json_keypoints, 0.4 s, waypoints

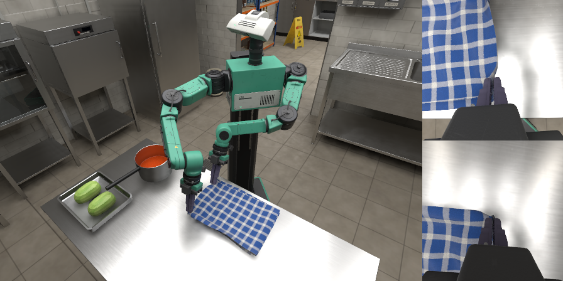R 524 -378 23, 20 -17 -97, -66 -75 -1, 2. L 393 -262 26, 31 -27 -91, -66 -75 0, 4. Camera 1131 -335 831, -79 8 -61, 13 99 -4
{"right": {"points": [500.5, -358.5, 139.2, 531.4, -370.0, 23.3, 516.7, -386.7, 23.2]}, "left": {"points": [356.0, -229.6, 135.0, 385.3, -271.1, 25.6, 401.1, -253.3, 25.6]}}

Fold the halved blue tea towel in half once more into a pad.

{"right": {"points": [497.4, -364.5, 175.1, 527.2, -377.1, 59.2, 514.0, -392.1, 59.1]}, "left": {"points": [354.1, -235.6, 171.7, 383.7, -275.0, 61.9, 397.0, -260.1, 61.9]}}
